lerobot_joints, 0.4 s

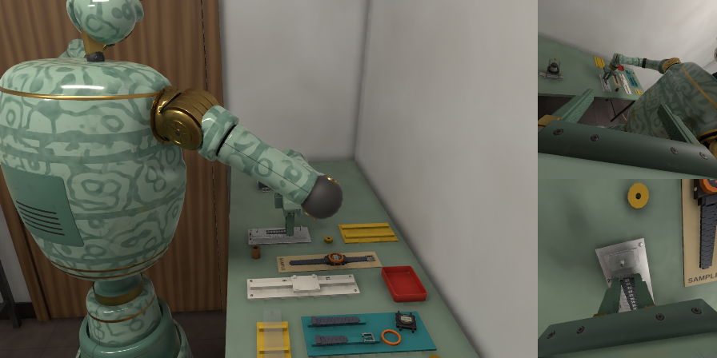R joints 22 61 -40 114 87 -101 -48, 360 -340 830, 0 0 -100, -88 -48 0, 24. L joints 36 64 -7 118 -68 94 -55, 350 212 1220, -12 -95 -30, -92 -1 39, 110. Torso joints 361. Base. Camera -622 -736 1499, 82 38 -43, 43 -90 0
{"right_j1.pos": 21.9, "right_j2.pos": 60.9, "right_j3.pos": -39.6, "right_j4.pos": 113.8, "right_j5.pos": 87.0, "right_j6.pos": -100.6, "right_j7.pos": -48.1, "right_grip.pos": 22, "left_j1.pos": 36.3, "left_j2.pos": 63.7, "left_j3.pos": -7.2, "left_j4.pos": 117.6, "left_j5.pos": -68.0, "left_j6.pos": 94.4, "left_j7.pos": -55.0, "left_grip.pos": 100, "t1.pos": 361.0, "forward.pos": 0.0, "left.pos": 0.0, "turn_left.pos": 0.0}

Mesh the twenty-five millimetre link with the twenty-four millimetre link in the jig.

{"right_j1.pos": 22.2, "right_j2.pos": 60.7, "right_j3.pos": -39.7, "right_j4.pos": 113.3, "right_j5.pos": 87.7, "right_j6.pos": -101.0, "right_j7.pos": -48.3, "right_grip.pos": 22, "left_j1.pos": 36.4, "left_j2.pos": 63.7, "left_j3.pos": -7.3, "left_j4.pos": 117.6, "left_j5.pos": -68.0, "left_j6.pos": 94.4, "left_j7.pos": -55.0, "left_grip.pos": 100, "t1.pos": 360.9, "forward.pos": 0.0, "left.pos": 0.0, "turn_left.pos": 0.0}
